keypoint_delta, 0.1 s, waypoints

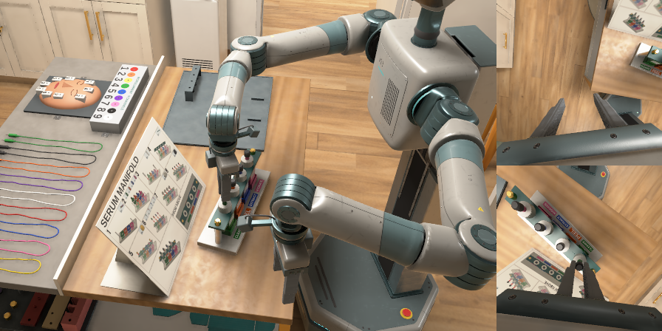R -50 1013 948, -1 100 0, 30 0 -95, 18. L 89 905 594, 0 100 0, -19 0 98, 71. Base. Camera 1181, 1 69 72, 100 -2 0

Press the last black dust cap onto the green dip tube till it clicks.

R499512500507499483496499517 L500500500501500499501500499 B499500500
